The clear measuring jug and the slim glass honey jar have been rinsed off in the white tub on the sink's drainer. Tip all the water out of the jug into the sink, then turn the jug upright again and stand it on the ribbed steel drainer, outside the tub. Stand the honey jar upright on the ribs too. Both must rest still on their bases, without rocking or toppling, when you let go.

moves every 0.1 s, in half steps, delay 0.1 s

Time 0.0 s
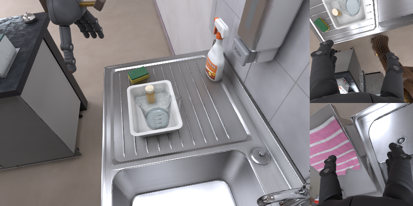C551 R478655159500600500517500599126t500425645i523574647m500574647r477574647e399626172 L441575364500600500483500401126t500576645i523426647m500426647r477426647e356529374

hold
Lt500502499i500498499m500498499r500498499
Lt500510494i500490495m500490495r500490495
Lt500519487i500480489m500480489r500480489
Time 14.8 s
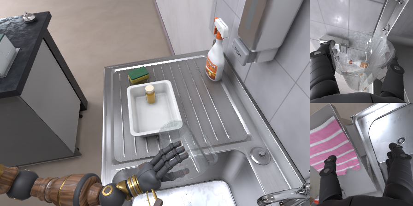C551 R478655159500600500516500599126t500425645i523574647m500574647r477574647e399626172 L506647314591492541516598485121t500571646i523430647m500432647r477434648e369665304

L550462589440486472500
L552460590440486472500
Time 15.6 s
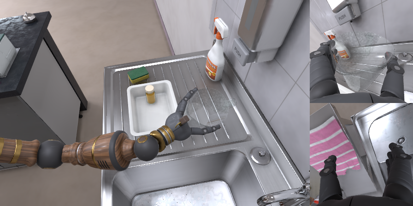C551 R479655159500600500516500599126t500425645i523574647m500574647r477574647e399626172 L527635358580505559554535424121t500571646i523430647m500432647r477434647e396646327

L507528604474494488500
L503532605476494489500
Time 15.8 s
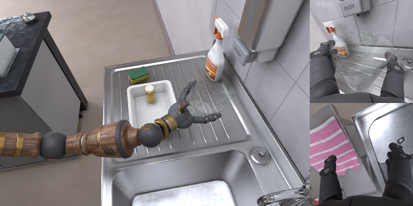C551 R478655159500600500516500599126t500425645i523574647m500574647r477574647e399626172 L528639369579508560557524422121t500571646i523430647m500432647r477434647e397643333

L503534602477494491500
L504536595480496491500
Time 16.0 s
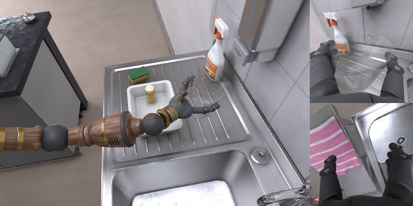C551 R478655159500600500516500599126t500425645i523574647m500574647r477574647e399626172 L529642381578510561560514421121t500571646i523430647m500432647r477433647e398639337

L502538582483496492500
L503538560487498494500
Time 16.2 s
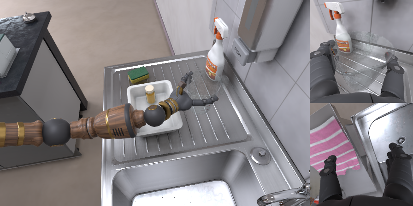C551 R478655159500600500516500599126t500425645i523574647m500574647r477574647e399626172 L530647391578512562561506421121t500571646i523430647m500432647r477433647e400636339

L503534538492498495500
L502528518
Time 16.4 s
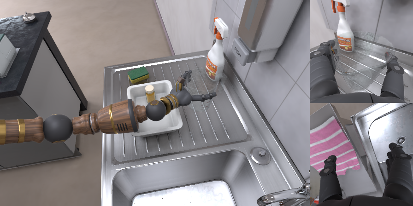C551 R478655159500600500516500599126t500425645i523574647m500574647r477574647e399626172 L530651397578513562562501422121t500571646i523430647m500432647r477433647e403633340

L499520503498500501500
L497512499
